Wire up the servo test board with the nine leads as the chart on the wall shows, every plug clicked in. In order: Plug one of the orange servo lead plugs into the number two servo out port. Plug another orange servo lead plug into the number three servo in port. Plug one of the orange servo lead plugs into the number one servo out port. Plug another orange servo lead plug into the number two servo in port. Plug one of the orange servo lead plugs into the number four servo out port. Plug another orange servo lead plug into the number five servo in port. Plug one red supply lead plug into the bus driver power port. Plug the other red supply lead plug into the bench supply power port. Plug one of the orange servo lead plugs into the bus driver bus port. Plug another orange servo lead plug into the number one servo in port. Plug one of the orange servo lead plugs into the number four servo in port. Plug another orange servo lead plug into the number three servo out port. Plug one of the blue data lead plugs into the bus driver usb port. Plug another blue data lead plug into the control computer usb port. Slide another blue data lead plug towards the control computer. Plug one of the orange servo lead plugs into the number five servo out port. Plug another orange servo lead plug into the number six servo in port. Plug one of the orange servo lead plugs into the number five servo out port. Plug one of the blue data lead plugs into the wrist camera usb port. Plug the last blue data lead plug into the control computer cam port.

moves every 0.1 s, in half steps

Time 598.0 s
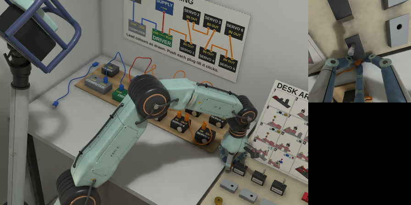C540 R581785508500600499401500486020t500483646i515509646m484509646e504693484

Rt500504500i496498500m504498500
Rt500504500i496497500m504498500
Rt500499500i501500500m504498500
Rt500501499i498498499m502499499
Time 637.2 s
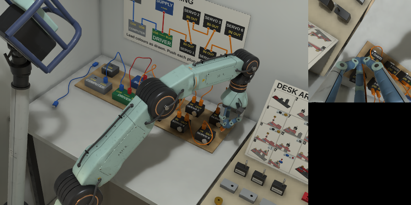C540 R579760532492599487414500552000t500496648i505505649m494504649e510704497

R497504470504532490500
R494508471498530492500
R492510471490530489500
R490512470484530488500
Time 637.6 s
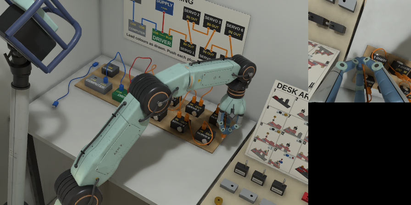C540 R577762526497599485429508570000t500496648i505505649m494504649e505697493

R489514472481530489500
R488516474480530490500
R487516476480528490500
R485518475478528489500
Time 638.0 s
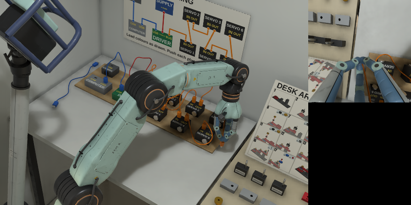C540 R575765519500596472447524582000t500496648i505505649m494504649e502695493

R486520477478530489500
R486520477480530490500
R487520478480528490500
R487518478481528489500
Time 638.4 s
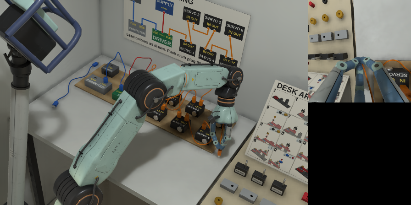C540 R572769514499591458469540586000t500496648i505505649m494504649e501696494

R487518483481528489500
R489518484482528491500
R494520491482526491500
R498522496482526491500
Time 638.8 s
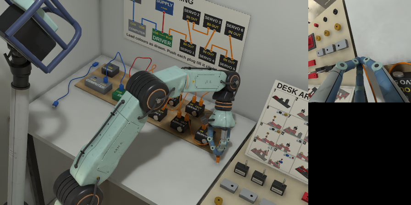C540 R570773511496584446490553584000t500496648i505505649m494504649e503698497

R497524501484526492500
R498528503484524492500
R499528502486520492500
R499528502490516494500
